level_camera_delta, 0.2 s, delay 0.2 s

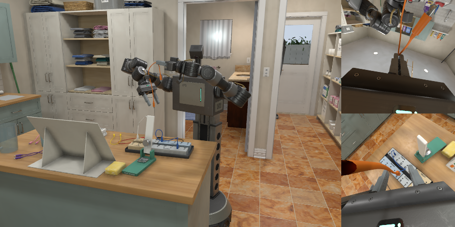R -102 343 1580, 43 77 -47, -77 4 -64, 54. L -66 105 1544, -85 -14 50, -51 0 -86, 3. Base. Camera 631, 0 25 97, 100 0 0

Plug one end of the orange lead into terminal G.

R500500500500500500460 L500500500500500500501 B500500500
